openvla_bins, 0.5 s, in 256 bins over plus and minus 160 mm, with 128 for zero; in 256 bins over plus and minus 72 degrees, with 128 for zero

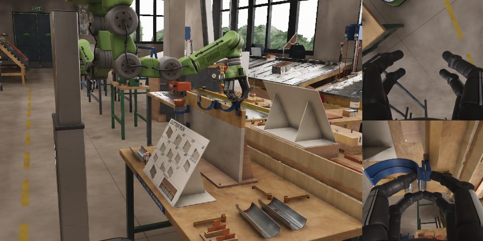R 248 -88 1515, 12 99 6, 92 -13 36, 20, tips 18 -17 145, 18 19 146, -18 5 141, -18 -4 140. L -579 -183 2099, -2 98 22, -98 -7 21, 66, tips 19 41 146, 18 -41 146, -18 -40 147, -18 41 147. Base. Camera 647, 2 -97 -22

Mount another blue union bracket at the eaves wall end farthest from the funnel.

128 138 130 128 128 128 10 128 128 128 128 128 128 128 128 128 128 128 128 128 128 128 128 128 128 132 128 128 128 128 128 128 128 128 128 128 128 128 128 128 128
